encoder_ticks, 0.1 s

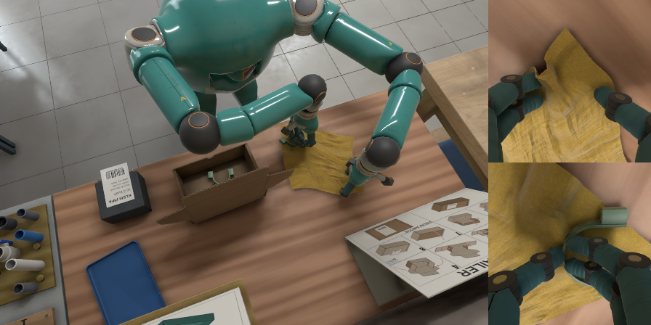R joints 133 22 -82 98 -89 85 85, 402 128 804, 15 0 -99, -93 -35 -14, 0, tips 0 -13 146, 12 6 145, -12 2 144. L joints 102 63 -55 91 -94 100 -1, 573 214 796, -1 0 -100, 63 -77 -1, 48, tips 0 32 144, 12 -32 146, -12 -34 146. Torso joints 307. Base. Camera 715 -180 1646, -33 13 -93, 33 94 1
3562,2299,1113,3167,1040,3012,3013,0,0,-13,146,12,6,145,-12,2,144,3205,2766,1420,3084,984,3181,2042,48,0,32,144,12,-32,146,-12,-34,146,307,0,0,2048

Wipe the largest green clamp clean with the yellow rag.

3579,2276,1113,3098,1059,3042,2964,0,0,13,133,12,-8,138,-12,-9,138,3190,2767,1417,3081,975,3160,2036,50,0,34,146,12,-32,147,-12,-32,147,307,0,0,2048
